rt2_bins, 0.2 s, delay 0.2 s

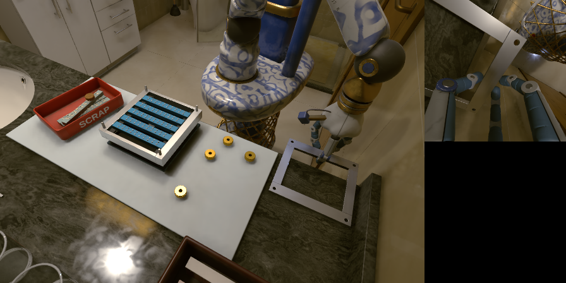R 240 404 10, 0 1 -100, -98 -21 -1, 26, tips 0 -33 147, 15 8 147, -11 7 148. Camera 722 414 481, -51 -39 -77, -65 76 4

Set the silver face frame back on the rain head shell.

0 128 128 128 128 128 128 227 128 132 127 123 126 126 129 127 126
